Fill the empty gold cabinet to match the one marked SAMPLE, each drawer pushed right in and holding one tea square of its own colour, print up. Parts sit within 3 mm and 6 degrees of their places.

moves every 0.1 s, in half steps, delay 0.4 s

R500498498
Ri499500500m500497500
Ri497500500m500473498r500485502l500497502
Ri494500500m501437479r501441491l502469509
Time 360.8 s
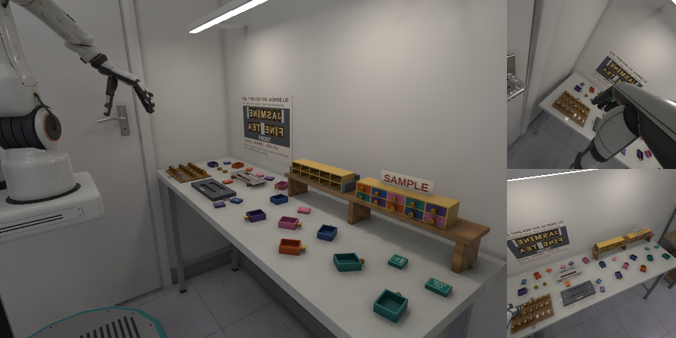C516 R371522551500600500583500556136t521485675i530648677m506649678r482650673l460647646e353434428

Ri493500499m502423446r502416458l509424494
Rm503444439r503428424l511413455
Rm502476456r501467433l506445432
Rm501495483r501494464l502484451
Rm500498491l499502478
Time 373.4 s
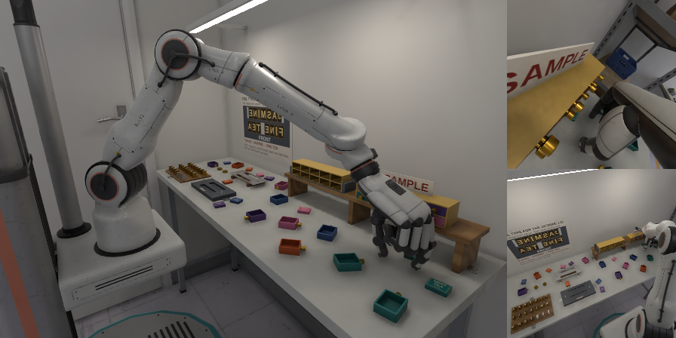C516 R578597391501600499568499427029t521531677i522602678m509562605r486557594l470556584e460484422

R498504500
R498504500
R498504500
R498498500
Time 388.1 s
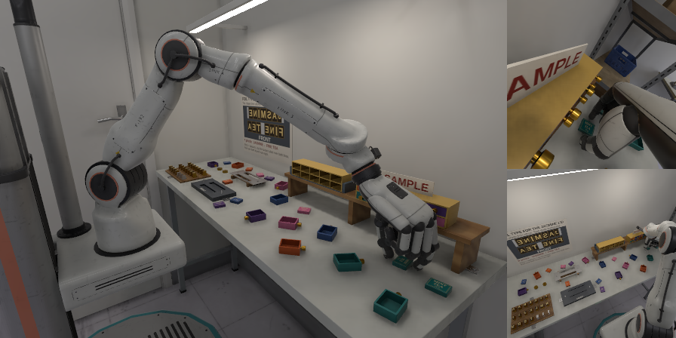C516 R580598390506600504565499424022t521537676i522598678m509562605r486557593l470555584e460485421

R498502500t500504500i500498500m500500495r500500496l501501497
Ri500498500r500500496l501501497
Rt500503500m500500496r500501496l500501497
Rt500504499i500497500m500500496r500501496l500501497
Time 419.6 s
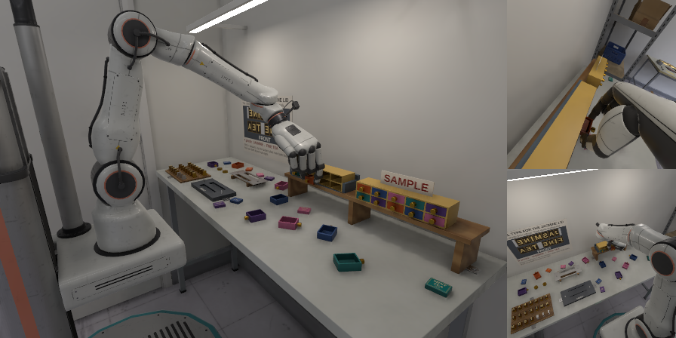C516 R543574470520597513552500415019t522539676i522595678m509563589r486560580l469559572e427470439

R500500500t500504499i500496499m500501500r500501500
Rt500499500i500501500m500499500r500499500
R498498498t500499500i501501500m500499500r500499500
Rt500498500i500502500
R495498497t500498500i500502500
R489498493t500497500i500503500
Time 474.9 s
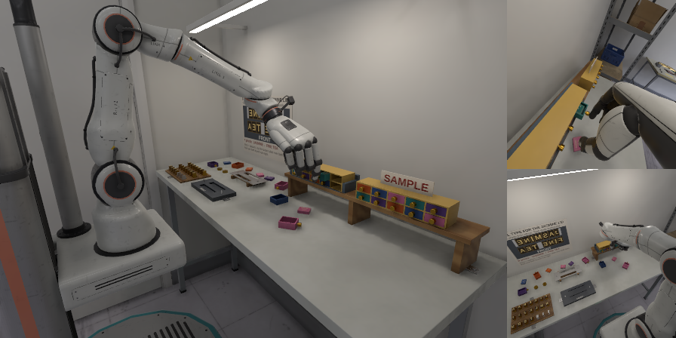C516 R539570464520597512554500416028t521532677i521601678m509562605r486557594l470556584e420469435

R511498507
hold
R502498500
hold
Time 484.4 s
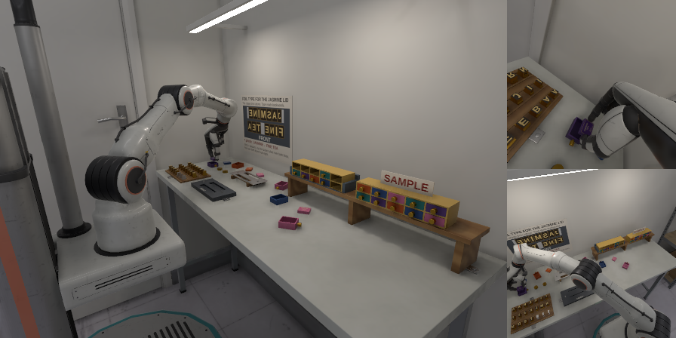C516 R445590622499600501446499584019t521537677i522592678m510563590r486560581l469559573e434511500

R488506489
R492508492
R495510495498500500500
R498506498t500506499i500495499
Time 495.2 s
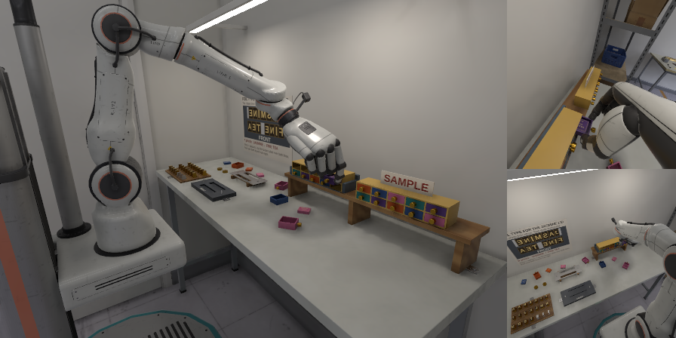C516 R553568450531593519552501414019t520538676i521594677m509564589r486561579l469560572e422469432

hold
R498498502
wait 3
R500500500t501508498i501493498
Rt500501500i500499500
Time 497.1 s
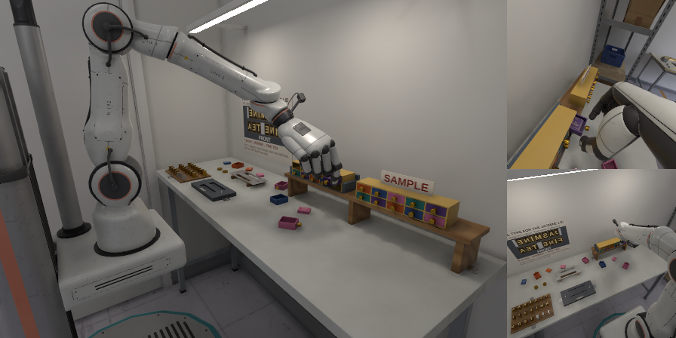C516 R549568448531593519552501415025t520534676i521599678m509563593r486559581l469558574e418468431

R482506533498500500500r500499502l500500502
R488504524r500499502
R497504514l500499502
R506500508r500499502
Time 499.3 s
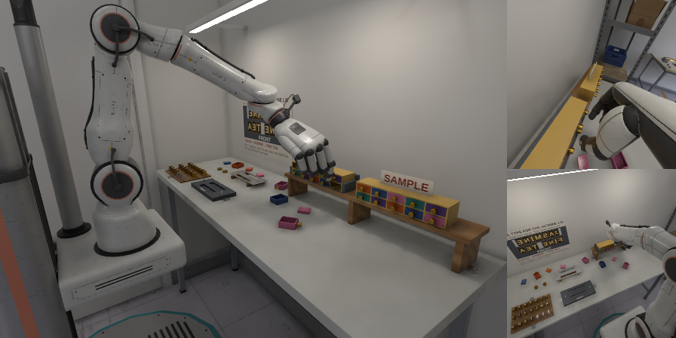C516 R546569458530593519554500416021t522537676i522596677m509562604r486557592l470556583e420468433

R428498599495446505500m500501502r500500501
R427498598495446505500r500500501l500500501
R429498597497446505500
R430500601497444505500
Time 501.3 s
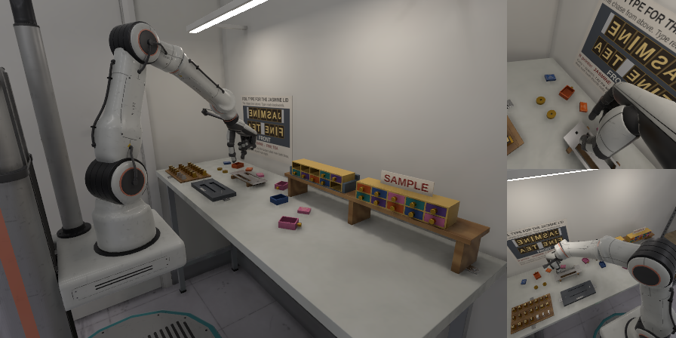C516 R480580571492600505556500583023t521536676i521598678m509562606r486557594l469556585e423473453

R469514608505454497500
R470512596505458497500
R470512588505462497500
R473510576507468497500
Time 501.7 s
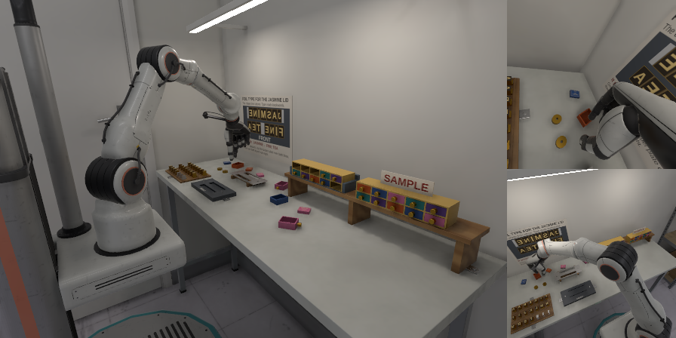C516 R472584598495600500519501598023t521536676i521598678m509562606r486557594l469556585e431484474

R475510566506470499500
R483512549504478499500
R486516534504486499500
R492508517504492501500
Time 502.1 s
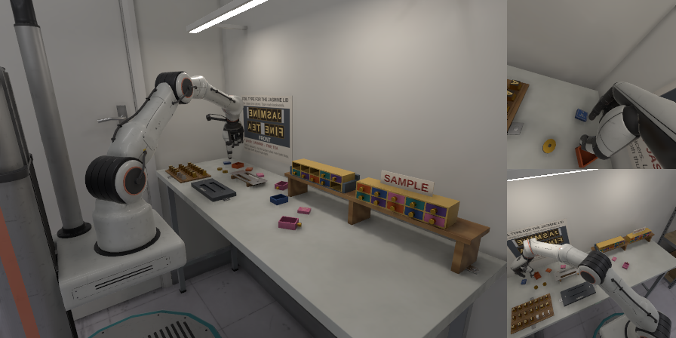C516 R466588619499600499487501599023t521536676i521598678m509562606r486557594l469556585e436501491

hold
hold
hold
hold
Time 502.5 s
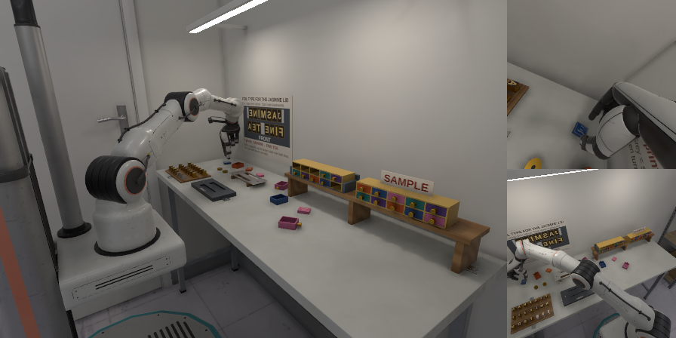C516 R462591629501600500472500596023t521536676i521598678m509562606r486557594l469556585e438516502

hold
hold
R500496498
hold
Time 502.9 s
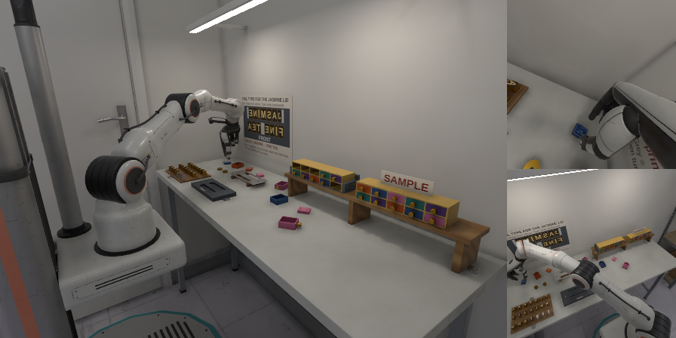C516 R462591629500600501472499596023t521536676i521598678m509562606r486557594l469556585e438518502

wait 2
R499508496
R497518493
R497528493
R497530493
R499526494
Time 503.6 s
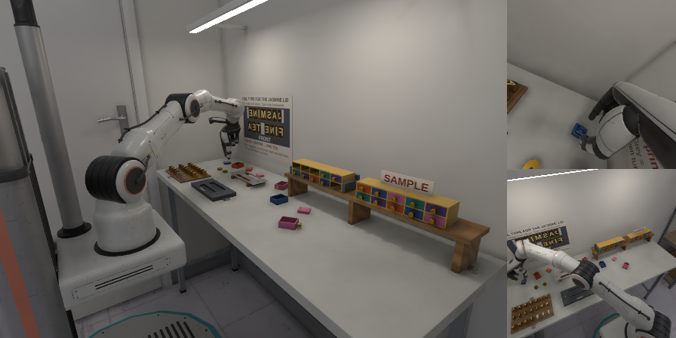C516 R462591629500600501472499596023t521536676i521598678m509562606r486557594l469556585e438518502

R499514496
hold
hold
Rt500502501i500496500
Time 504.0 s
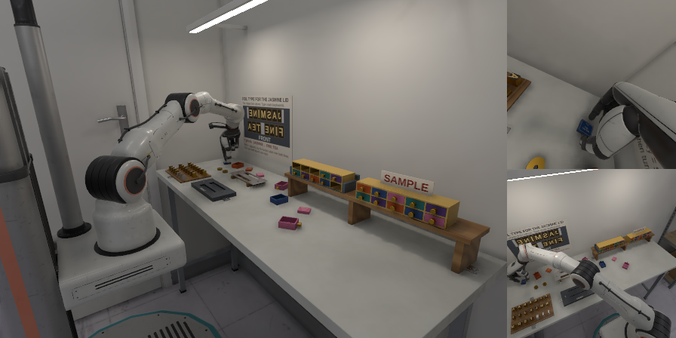C516 R462598628500600501472499596023t521536676i521598678m509562606r486557594l469556585e438517502

Rt500508501i500494500
Rt500510500i500494500
Rt500507499i500493499
Ri500497499
Rt501505498i501494498m500500498r500500498l501500498
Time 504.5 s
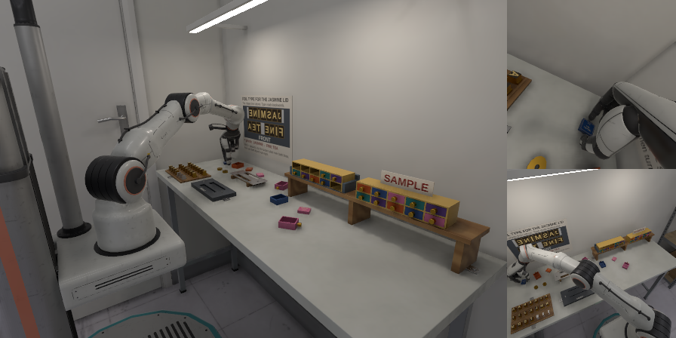C516 R462598628500600501472499596021t521536677i522596678m509562606r486557594l469556585e438517502

Rt501508498i501493498m500499495r500500496l501501496
Rr500500496
Rm500500495r500500496l501501496
Rm500500495r500500496l501501497
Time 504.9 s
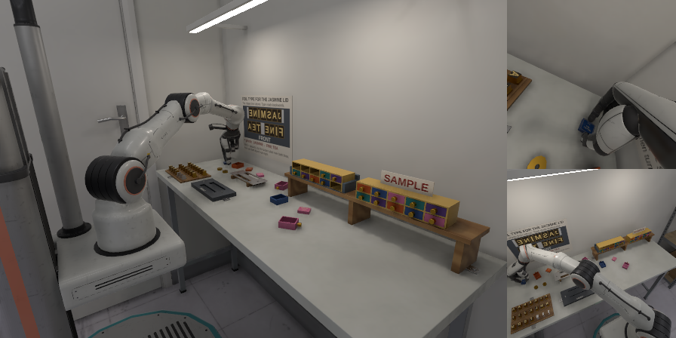C516 R462598628500600501472499596013t521542677i522591678m509562606r486557594l469556585e438518502

Rr500500496l501501497
Rm500500496r500501496l500501497
R500488498500502500500m500500496r500501496l500501497
R502476492500504500500
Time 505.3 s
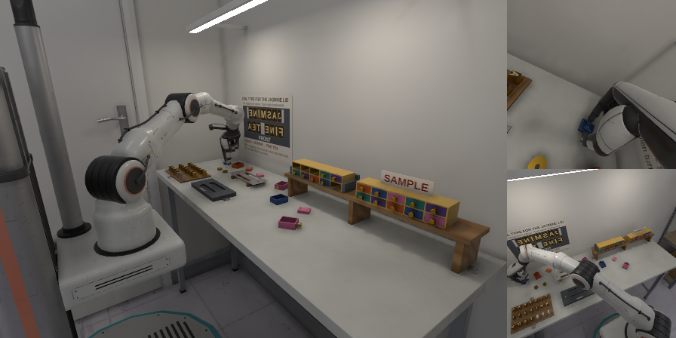C516 R462598628500600501472499596012t521542676i522590678m509562600r486557589l470557580e438518502

R508466475502514500500m500500496r499501497l500501497
R516468456502524500500
R521476441500534500500m500501497r499502498
R524488430500540500500
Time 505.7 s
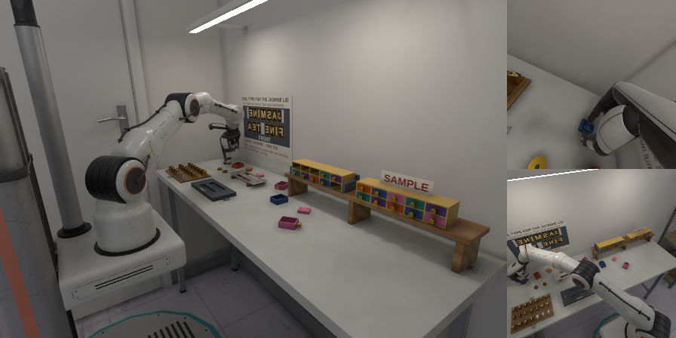C516 R462597628500600500473500596012t521543676i522590678m510562594r486558584l470558576e438517502

R528492420498544500500
R532490415498548498500
R531488417498548498500
R529488418498544500500
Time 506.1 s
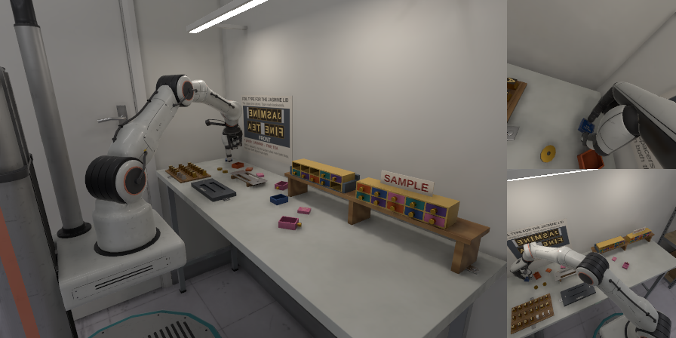C516 R466592618499600502494498600012t521543676i522590678m510562591r486559581l469559574e436503493

R530492423496544499500
R529492425497542497500
R527492426497542497500
R529492425496544499500
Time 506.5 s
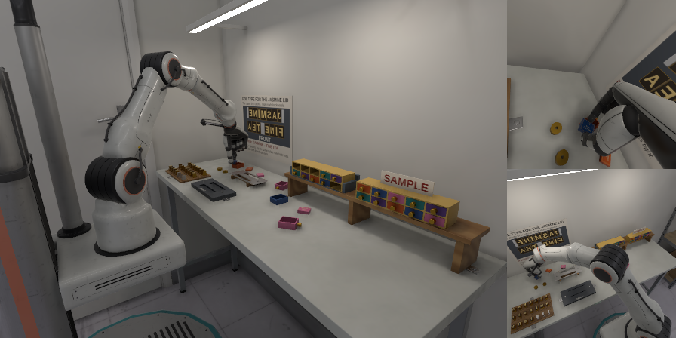C516 R472590600499600503529498596012t521543676i522590678m510563590r485560581l469559574e431487479

R533492419496548499500
R534492413496552499500
R538494404497556497500
R543496391495564497500
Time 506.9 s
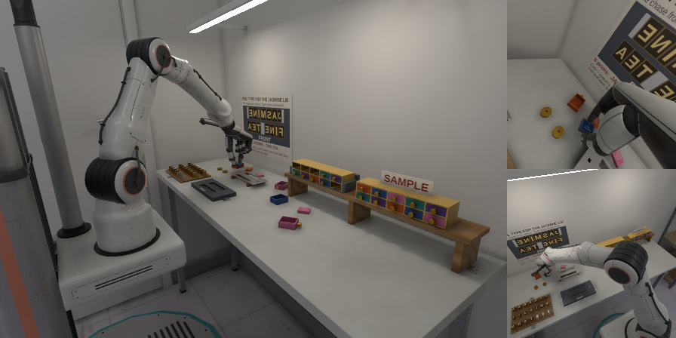C516 R478589586500600503555498584012t521543676i522590678m510563590r485560581l469559574e426479468

R547494382496568499500
R548494380496570499500
R548496380496570499500
R548498380496572499500
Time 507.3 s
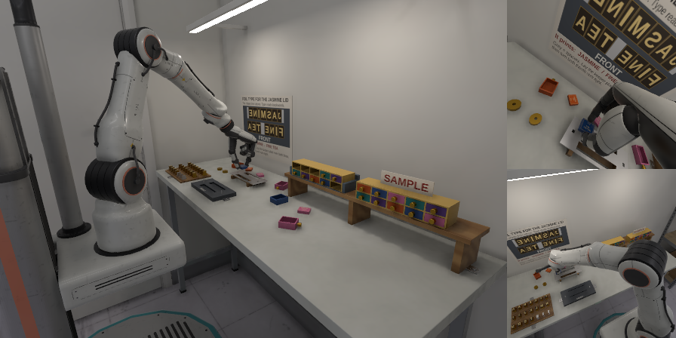C516 R486588564500600503586499551012t521543676i522590678m510563590r485560581l469559574e423475459

R548502380494572501500
R548504380494570501500
R547506382496570499500
R548508380496572499500
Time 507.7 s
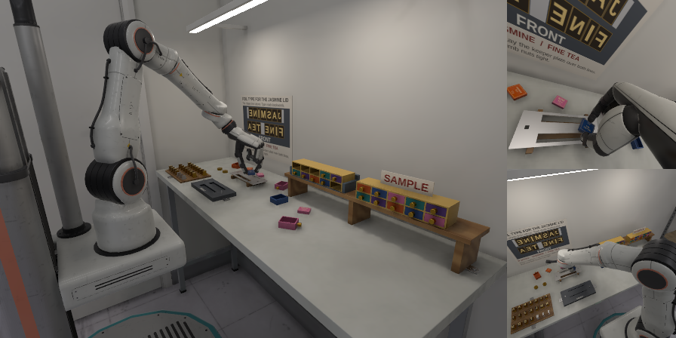C516 R496587538500600503600500501012t521543676i522590678m510563590r485560581l469559574e421472451

R546508379496570501500
R544506385496566501500
R538502404496556499500
R527502434496540499500
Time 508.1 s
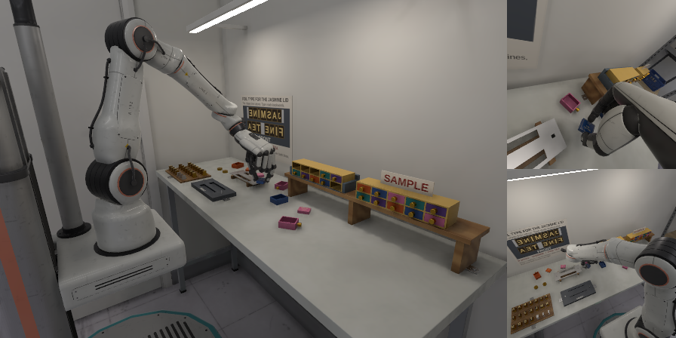C516 R505588515500600503590501456012t521543676i522590678m510563590r485560581l469559574e423471449

R515500460496524499500
hold
hold
hold
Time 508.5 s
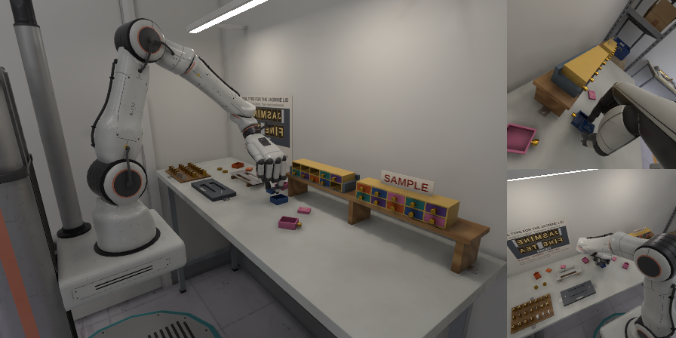C516 R514590489501600502556502417012t521543676i522590678m510563590r485560581l469559574e428472448

hold
R500500498
hold
R500500498
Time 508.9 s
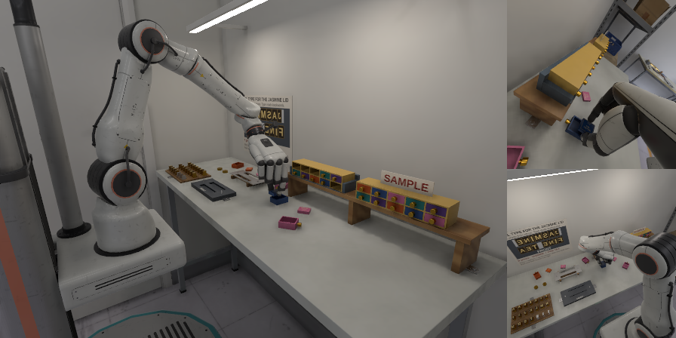C516 R515590486501600501550500414012t521543676i522590678m510563590r485560581l469559574e430473449

hold
hold
hold
R507502504
R514508509
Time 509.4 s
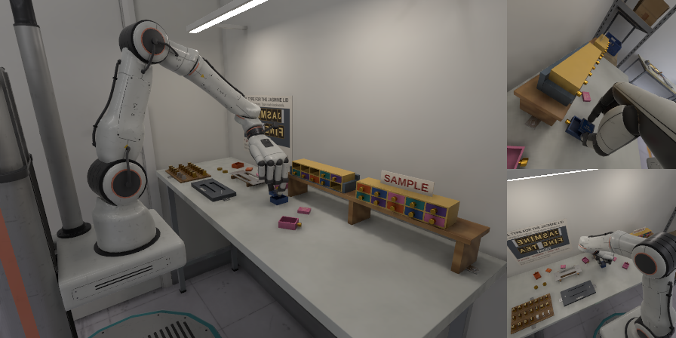C516 R516590486501600501551500414012t521543676i522590678m510563590r485560581l469559574e430473449

R513510507500498502500
R507510504
R504508501
R500508500500500498500t501506499i500495499m500501500r500501499
Rt500502500i500498500r500500499
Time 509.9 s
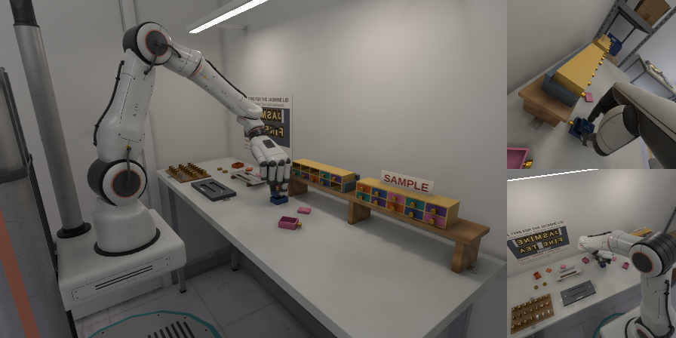C516 R518591488501600500551500414012t521543676i522590678m510563590r485560581l469559574e432474451

R498502498t500499500i500501500m500499500r500499500
Rt500498500m500499500r500499500
Rt500498500i500502500
R498496498t500498500i500502500r500501500
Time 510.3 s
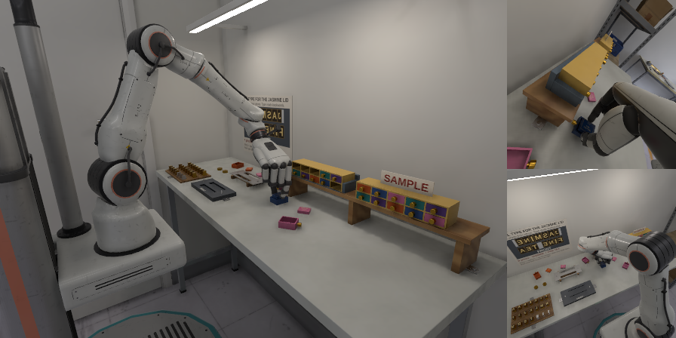C516 R518593488500600500551500414012t521543676i522590678m510563590r485560581l469559574e434475452

Rt500494500i500506500m500500502r500500502l500499502
Rt500491500i500509500m500500503l500498505
Rm499498510r500498509l500499505
Rm499498510l500500505
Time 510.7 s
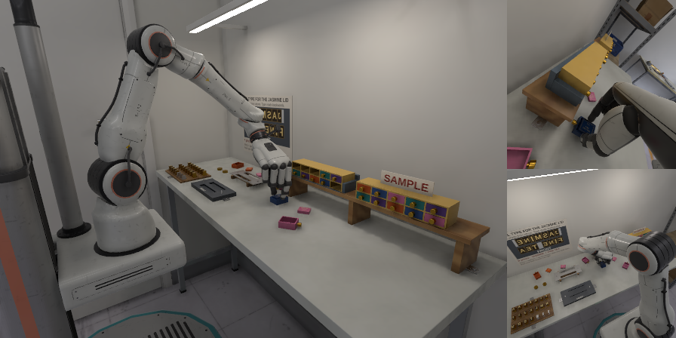C516 R518594488501600500551500414015t521541677i522592678m510562590r486559581l469559573e434475452

Rm499500509r500500505l500501504
R500498500m500502505r500500503l500500502
R505500503503500497500m500501503r500500503l500500502
R511504507506500491500m500501503
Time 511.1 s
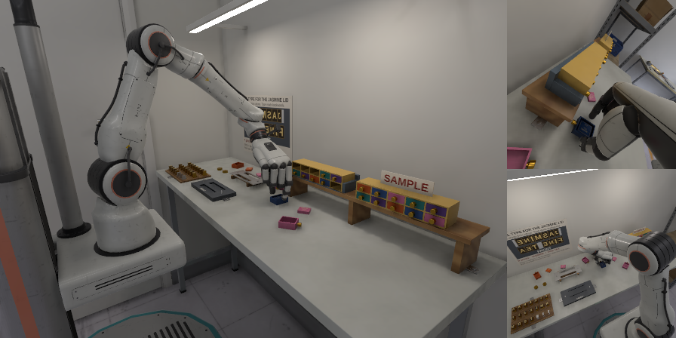C516 R518594488501600500551500414027t521532677i522601678m509561597r486558587l469558578e433475452

R517510508507500489500m500500502r500499502l501499501
R517516508507500489500l501499501
R511516505504500493500
R504510501l501499501
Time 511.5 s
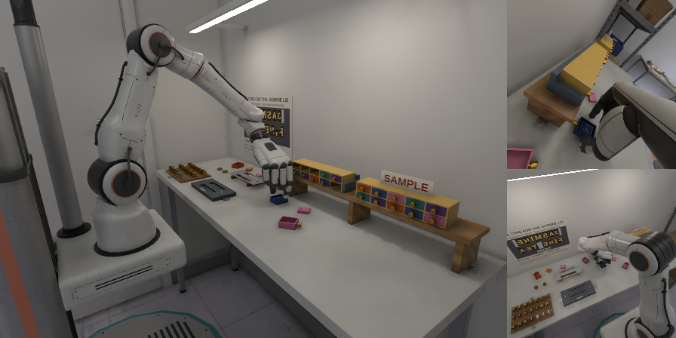C516 R519594489503600502551500414029t521531677i522602678m509561604r486558592l468558582e433475452

R500504500
R498500498l501499501
Rl500499501
Rt501503500i500497500
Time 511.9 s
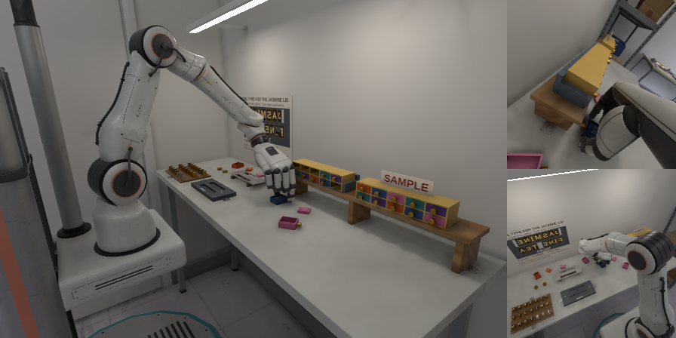C516 R523597490509600505551500414029t521531677i522602678m509562605r486557593l469557583e434475453

Rt501509500i500492500
Rt501512500i500488500
Rt500501500i500498500
Rt500505498i500494498m500500498r500501498l501500499
Rt501512496i502488496m500499495r500500496l501501496
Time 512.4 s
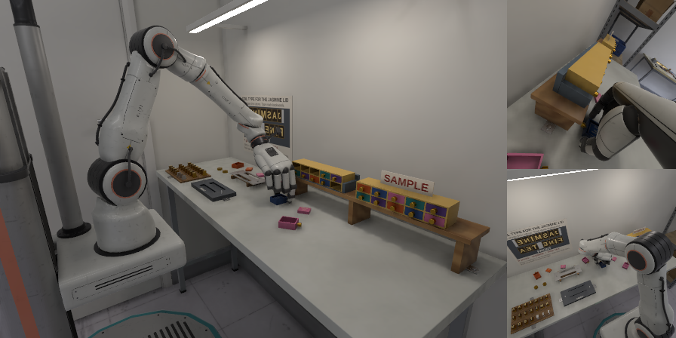C516 R523598490509599505551500414027t521533677i522601678m509562605r486557594l469555584e435476454

Rt501518496i502484496r500500496
Rm500500495r500500496l501501496
Rm500500495r500500496l501501497
Ri501484496r500500496l501501497
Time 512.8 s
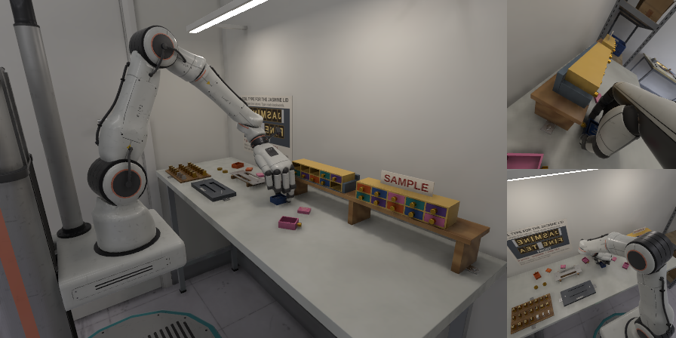C516 R523598490509599505551500414020t521537676i522596678m509562604r486557593l470555584e435476453

Ri502484496m500500496r500501496l500501497
R498496498m500500496r500501496l500501497
R498486498
R498472498502494500500m500501496r499501496l500501497
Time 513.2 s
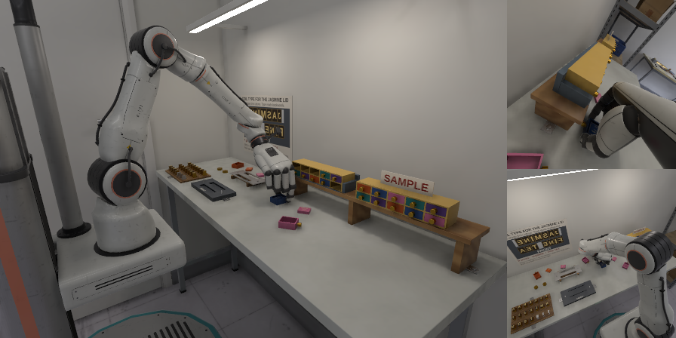C516 R523598490509599505551500414018t521539676i522596678m509561597r486557587l470557579e435476454

R499458494500478500500
R497452485500460500500
R495450478500436500500m500502498r500502499l500501499
R494454474500420500500
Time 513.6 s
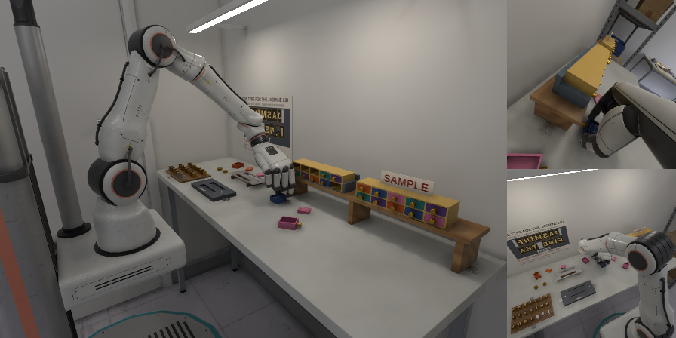C516 R523596490509599505552500414018t521539676i522595678m509561593r486558583l470558575e434475453

R492458474500420498500
R491462475500426498500t502515496r499502499
R492468480500438500500
R496474483502450500500
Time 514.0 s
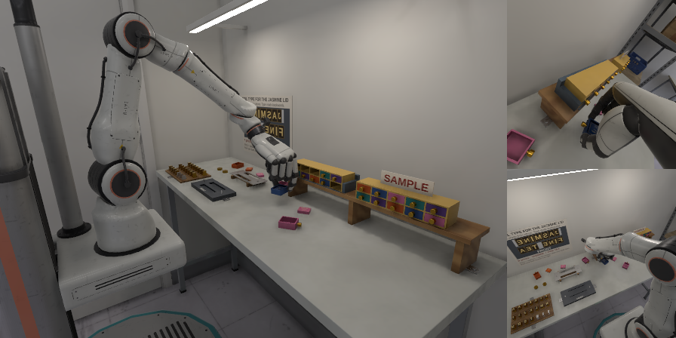C516 R522586487505600508580500440019t521539676i522595678m509563590r486559580l469559573e424470442

R499478487502460498500
R500482490502464498500
R500486490500468500500
R502486492500470500500
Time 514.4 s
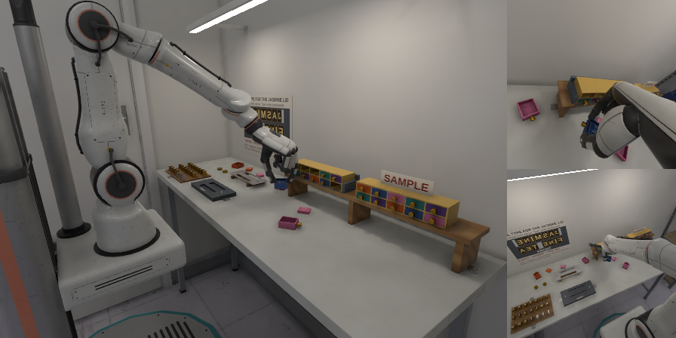C516 R520579483500600509599501489019t522539676i522595678m509564589r485561580l469560573e409468428

R501486494502472500500
R502488492502472500500
R502488492502470500500
R501486494500468500500
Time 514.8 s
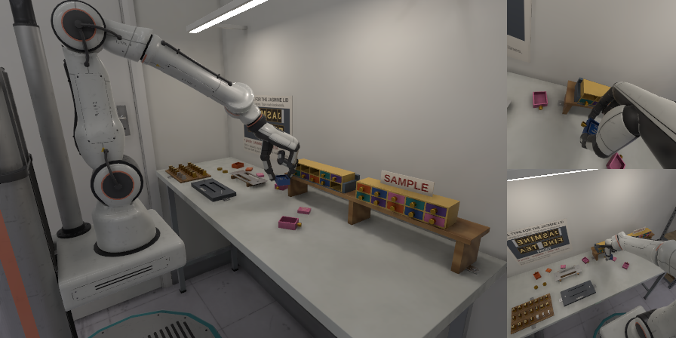C516 R520575481499600509599500516019t522539676i522596678m509564589r485561580l469560573e404468426

R502484492500466500500
R502484492502462500500
R504484493502456500500
R504482491500452502500
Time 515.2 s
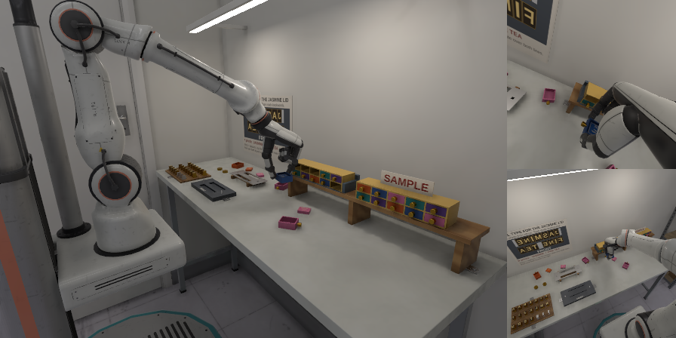C516 R520573480497600509594500535019t522539676i522595678m509564589r485561580l469560573e404468426

R505482489500444502500
R505484489502436502500
R508492490502428502500
R511498488500422502500
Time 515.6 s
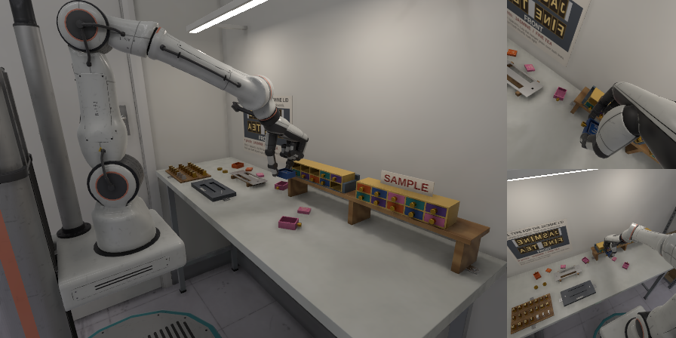C516 R521569478495600507576499564019t522539676i522596678m509564589r485561580l469560573e407468427

R515506489499416504500
R517510489499412504500
R516512491499414504500
R516510493497420503500
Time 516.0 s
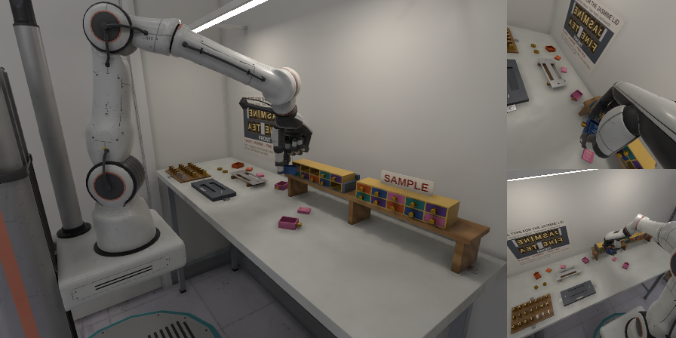C516 R522566476493600504535499594019t522539676i522596678m509564589r485561580l469560573e421468429

R519508498497438503500
R521504505497462505500
R515502505497482505500
hold
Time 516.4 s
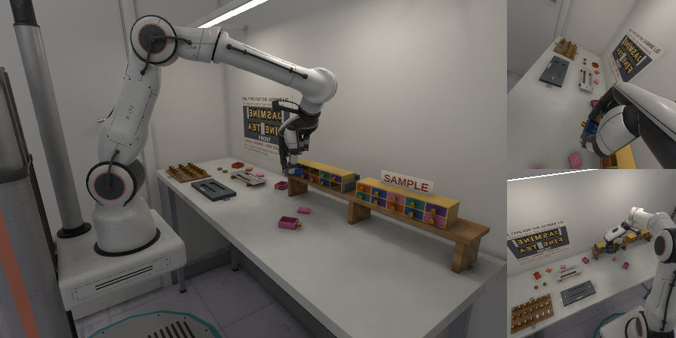C516 R526568474493600499471499596019t522539676i522596678m509564589r485561580l469560573e444475432

hold
hold
R498500500
hold
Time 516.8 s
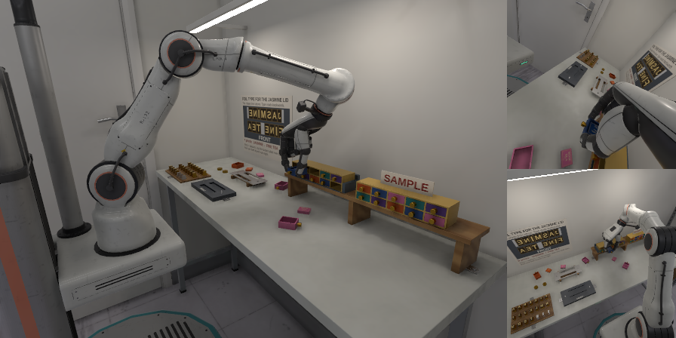C516 R530569475492600496447499585019t522539676i522596678m509564589r485561580l469560573e457482435

hold
hold
R496498499
hold
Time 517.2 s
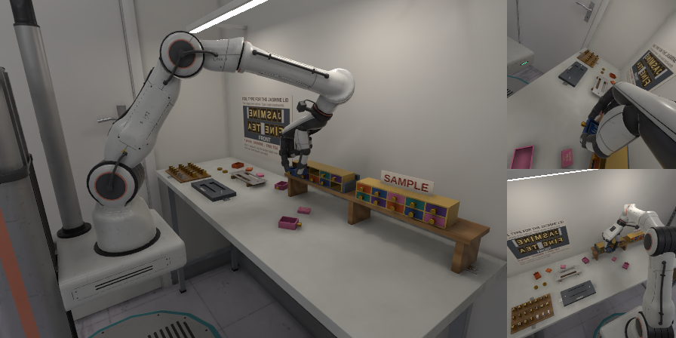C516 R530569474492600496448499585019t522539676i522596678m509564589r485561580l469560573e457483436

R498498500
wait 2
R502496502500498498500
R505496505
R507496506500498498500
R509498506
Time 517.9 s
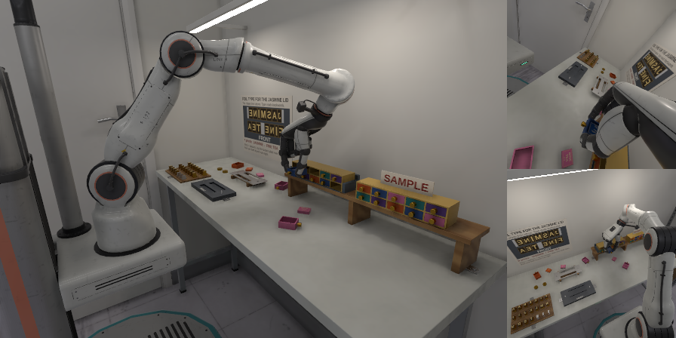C516 R530569475492600496448499585019t522539676i522596678m509564589r485561580l469560573e457483436

R514498509502500498500
R518498512
R520498513
R520498513
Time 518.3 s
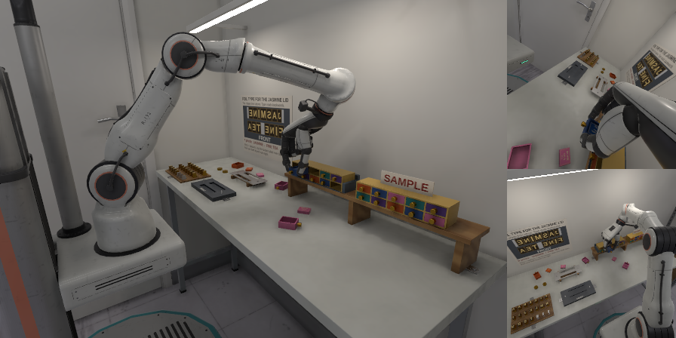C516 R531568476493600496446500584019t522539676i522596678m509564589r485561580l469560573e458483436

R514498509
R507498506
hold
R500498500
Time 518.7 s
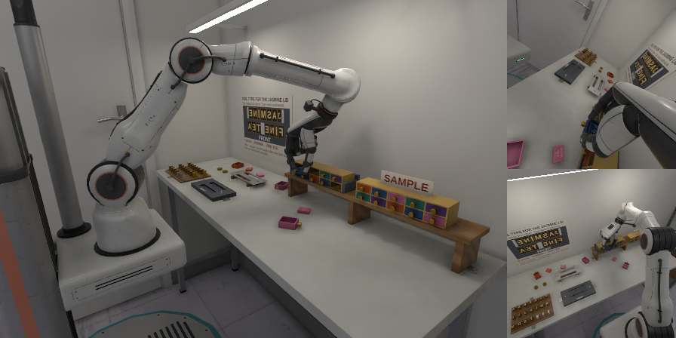C516 R536568478493600496447499585019t522539676i522596678m509564589r485561580l469560573e462486437

hold
hold
Rt501511497i501489497
R500498500t500503499i500497499
R498498500t500499500i500501500
